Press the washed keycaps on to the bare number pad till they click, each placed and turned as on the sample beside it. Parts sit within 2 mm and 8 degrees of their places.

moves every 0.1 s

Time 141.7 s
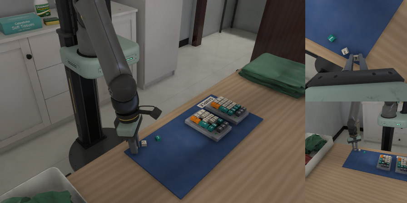C535 R485646393514599498482500402016e443520442

R499481501
R506481504500502500500
R517486508500505500500
R533491513500509500500
R546494518500512500500
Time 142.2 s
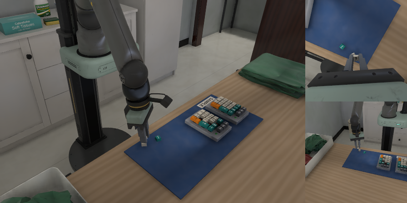C535 R495638398514599496472500404016e447514448

R551495521500513501500
R551493521500513501500
R551491520500513500500
R551491520500514500500
R551494521500514500500
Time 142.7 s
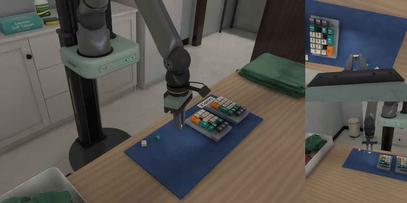C535 R524634410511599493448500415016e469513458

R551499521500513500500
R551500520500513499500
R549499520500513499500
R537500516500510500500
R523502510499506500500
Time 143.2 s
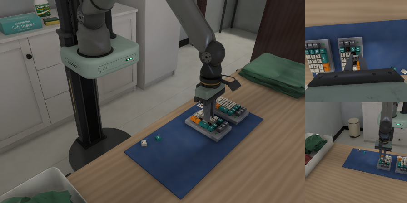C535 R548634420510599491431500428016e487517468

R510502504500503499500
R503500501
hold
R500500500
R500501500
R500505500
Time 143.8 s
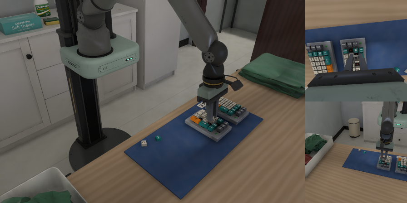C535 R550634421510599491429501429016e489518469

R500510500499499501500
R500511500
R500509501
R500505500
R500501500500500500510
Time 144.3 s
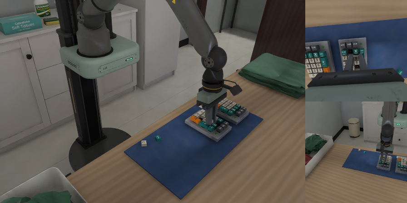C535 R550639421510599490430499429016e491521468

R500500500500500500504
R500500500501500501500
R499499501506500505500
R498498502509500509500
R498498501507500507500
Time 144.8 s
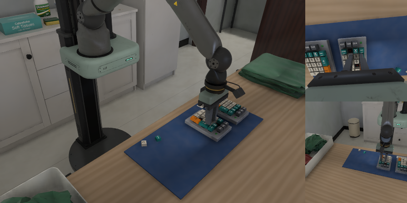C535 R549639421502600497430500429020e492524466

hold
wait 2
R500500500500500500480
R500500500
hold
hold
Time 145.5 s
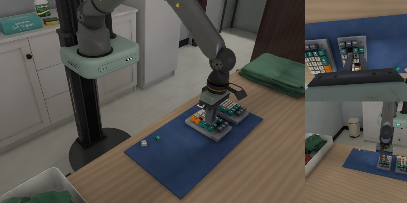C535 R549638421500600500430500429009e492525465

hold
hold
R500501500
R500504500
R500508500
R500512500
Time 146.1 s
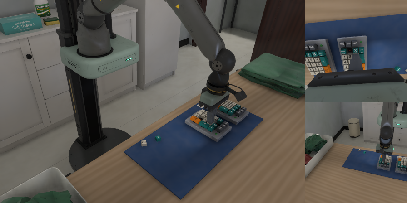C535 R549639421500600500430500429000e492526465

R500517500
R500518500
hold
hold
R500506500
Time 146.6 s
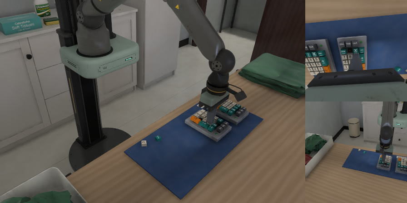C535 R549639421500600500430500429000e492526465

R498496500500501501510
R491491497500503500507
R481490493501506500500
R465493486502512500506
R451496482503516501510
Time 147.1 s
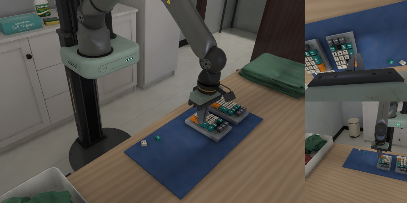C535 R537636417499600502421501439014e487521464

R445500481504517501500
R445504481504517501505
R445506481504518502500
R446505481504518502505
R446506481504517502500
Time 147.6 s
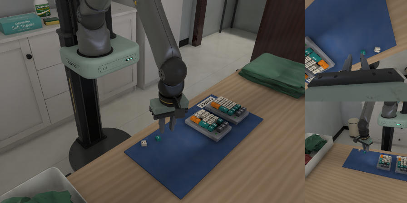C535 R507638406499599510405502469024e474517457

R447506481503517503500
R460507486502513502500
R475507492502508502500
R488504496
hold
